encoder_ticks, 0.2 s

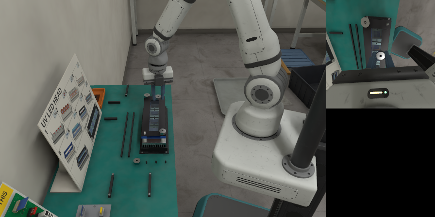R joints 7 20 131 1 29 -128, 443 -44 943, 0 1 -100, -86 -50 0, 23. Torso joints 541. Base. Camera 86 811 1600, 29 -74 -61, -93 -36 -1
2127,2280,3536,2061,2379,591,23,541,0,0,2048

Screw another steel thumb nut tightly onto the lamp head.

2211,2303,3496,2044,2398,286,0,541,0,0,2048
